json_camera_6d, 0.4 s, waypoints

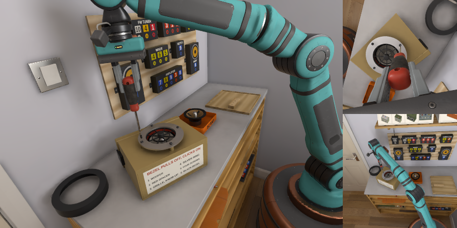R -113 -74 495, 11 88 46, -99 11 2, 30. Camera 1301, -10 -88 -46
{"arm": {"position": [-0.113, -0.074, 0.495], "rotation": [0.033, 0.459, -0.888, -0.994, 0.109, 0.020], "gripper": 0.030}}

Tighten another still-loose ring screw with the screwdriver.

{"arm": {"position": [-0.104, -0.093, 0.520], "rotation": [0.857, 0.155, -0.491, -0.505, 0.445, -0.740], "gripper": 0.021}}
